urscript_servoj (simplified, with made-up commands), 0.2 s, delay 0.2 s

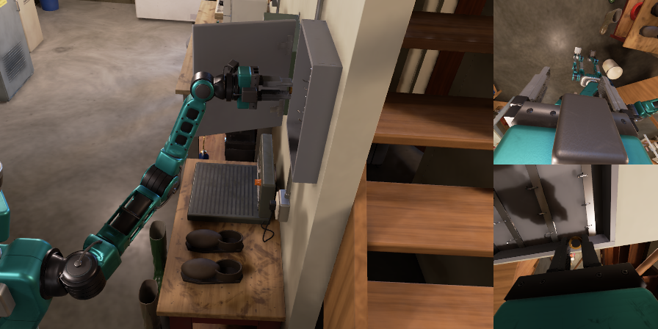R joints 101 26 12 63 114 68 -82, 392 -682 952, 7 -100 1, 0 1 100, 24. L joints 166 18 -145 61 -26 115 -159, 381 225 829, 0 0 -100, 0 -100 0, 94. Torso joints 270. Camera -560 -559 1464, 78 -3 -62, 1 -100 7
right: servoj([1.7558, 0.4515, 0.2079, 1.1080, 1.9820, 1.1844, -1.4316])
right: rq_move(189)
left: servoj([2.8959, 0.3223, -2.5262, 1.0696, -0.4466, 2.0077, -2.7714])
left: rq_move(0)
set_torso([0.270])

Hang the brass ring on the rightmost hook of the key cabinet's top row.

right: servoj([1.8244, 0.4845, 0.1842, 1.0147, 1.9951, 1.0776, -1.4187])
right: rq_move(254)
left: servoj([2.8963, 0.3228, -2.5263, 1.0707, -0.4467, 2.0069, -2.7709])
